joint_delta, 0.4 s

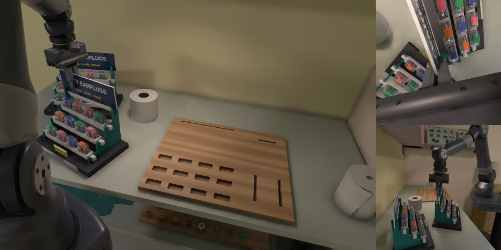R joints -40 38 77 -2 67 133, 437 311 931, 0 -4 -100, -100 3 0, 4. Torso joints 463. Base. Camera -40 -365 1320, 72 39 -58, 50 -86 5

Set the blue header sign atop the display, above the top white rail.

R506501521512465490501
